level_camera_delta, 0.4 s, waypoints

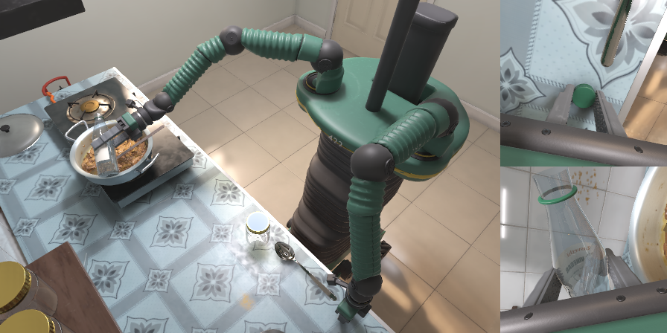R -497 839 776, -76 21 -62, -10 90 43, 60. L 290 1131 340, 0 100 0, 71 0 71, 31. Base. Camera 1905, 0 77 64, 100 1 0

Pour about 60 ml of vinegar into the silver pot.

R497511504492502494495 L500500500500500500490 B500500500
